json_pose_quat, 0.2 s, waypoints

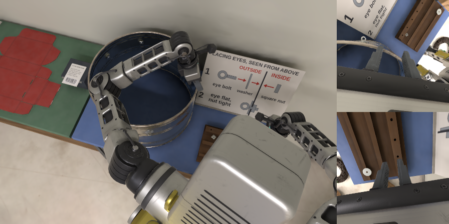R 497 -43 118, -7 16 -99, 91 42 0, 20. L 448 265 294, 16 -34 -93, -73 -67 12, 42. Base. Camera -7 46 1117, 32 25 -91, 64 -77 1
{"right": {"position": [0.497, -0.043, 0.118], "rotation": [0.073, -0.535, -0.840, -0.046], "gripper": 0.020}, "left": {"position": [0.448, 0.265, 0.294], "rotation": [0.127, 0.904, -0.383, 0.142], "gripper": 0.042}, "base": [0.000, 0.000, 0.000]}

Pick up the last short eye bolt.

{"right": {"position": [0.520, -0.075, 0.114], "rotation": [0.016, -0.548, -0.836, -0.010]}, "left": {"position": [0.433, 0.230, 0.318], "rotation": [0.066, 0.867, -0.473, 0.139]}}
